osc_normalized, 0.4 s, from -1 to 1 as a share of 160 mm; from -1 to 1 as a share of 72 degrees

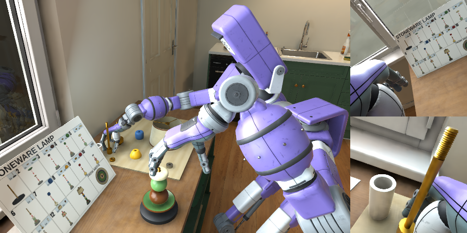R 607 -412 31, 19 24 -95, 77 -64 0, 36, tips 15 22 124, 24 72 125, 6 72 125, -10 40 66. L 493 230 362, 0 0 -100, -91 42 0, 96, tips 15 12 123, 21 -106 124, 4 -106 125, -13 -107 122. Base. Camera 675 669 722, -31 -84 -44, -94 34 3

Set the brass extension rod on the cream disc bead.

[0.000, 0.000, -0.004, 0.000, 0.000, 0.000, 0.43, -0.001, 0.023, -0.001, 0.000, -0.035, 0.001, 0.000, -0.028, 0.000, 0.000, 0.000, 0.000, 0.000, 0.000, 0.000, 0.000, 0.000, 0.000, -1.00, 0.000, 0.000, 0.000, 0.000, 0.000, 0.000, 0.000, 0.000, 0.000, 0.000, 0.000, 0.000, 0.000, 0.000, 0.000]
